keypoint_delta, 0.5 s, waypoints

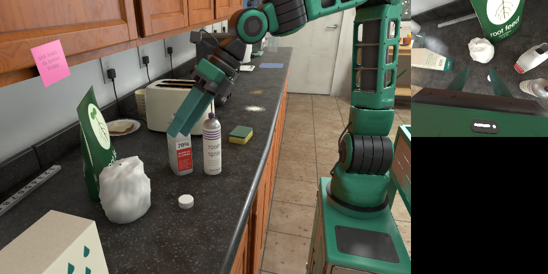R -70 271 601, -58 80 -17, 29 39 87, 61. Camera 486, -2 43 90, 100 4 0

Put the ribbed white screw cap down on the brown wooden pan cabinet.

R500498500500500500500500500
